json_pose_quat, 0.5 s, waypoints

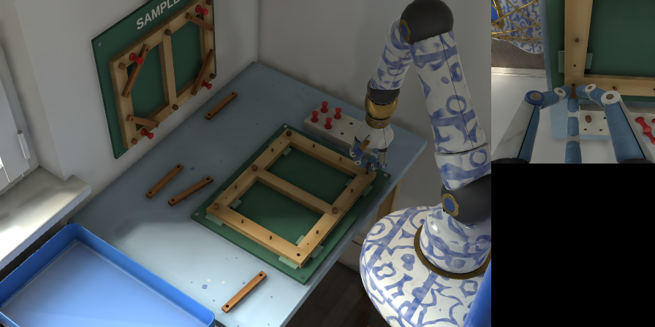R 362 -213 56, 0 0 -100, 89 -45 0, 9, tips 0 -12 146, 11 7 146, -11 6 146. Base. Camera -116 966 1352, 41 -55 -72, -80 -59 0
{"arm": {"position": [0.362, -0.213, 0.056], "rotation": [0.000, 0.852, 0.524, 0.002], "gripper": 0.009, "thumb": [0.000, -0.012, 0.146], "index": [0.011, 0.007, 0.146], "middle": [-0.011, 0.006, 0.146]}, "base": [0.000, 0.000, 0.000]}

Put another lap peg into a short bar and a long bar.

{"arm": {"position": [0.364, -0.214, 0.047], "rotation": [-0.004, 0.851, 0.524, -0.003], "gripper": 0.000, "thumb": [0.000, 0.000, 0.140], "index": [-0.003, -0.002, 0.137], "middle": [0.006, -0.004, 0.136]}}
